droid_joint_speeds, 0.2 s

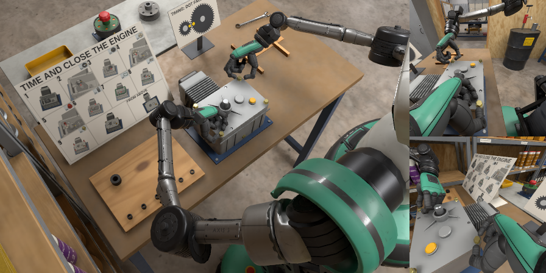R joints 53 34 -62 63 109 -60 -25, 516 -98 1000, -41 40 -82, 71 70 -1, 11, tips 17 29 107, 17 66 108, 6 44 74, -10 40 66, -21 40 59. L joints 42 39 -55 82 104 -75 -34, 392 89 1001, -53 -20 -82, -34 94 0, 9, tips 18 -30 105, 19 -65 108, 6 -44 71, -10 -40 62, -21 -39 57. Torso joints 437. Base. Camera 5 471 1926, 39 -32 -87, -63 -78 0

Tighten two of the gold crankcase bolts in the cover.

[0.05, -0.11, 0.02, -0.21, 0.04, -0.20, -0.21, 0.93, 0.002, 0.015, 0.001, 0.000, 0.009, 0.004, 0.000, 0.000, 0.000, 0.000, 0.000, 0.000, 0.000, 0.000, 0.000, 0.00, 0.00, 0.00, 0.01, -0.01, 0.01, 0.01, 0.90, 0.000, 0.000, 0.000, 0.000, 0.000, 0.000, 0.000, 0.000, 0.000, 0.000, 0.000, 0.000, 0.000, 0.000, 0.000, 0.000, 0.000, 0.000, 0.00]
